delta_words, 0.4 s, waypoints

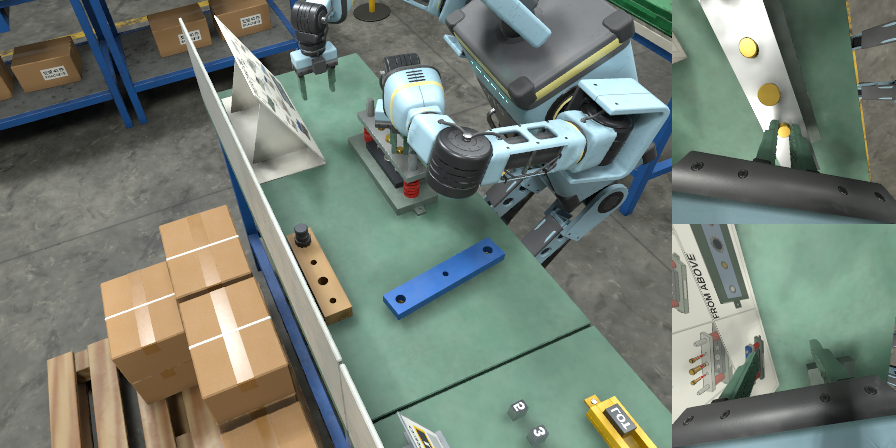R -107 838 1244, 1 100 1, 92 -1 39, 70. L 94 844 996, 0 100 0, 98 0 -19, 17. Base. Camera 1811, -5 74 67, 100 7 0

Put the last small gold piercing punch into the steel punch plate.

R right 0 L down 1 tipaway 0 open 16 B500500500
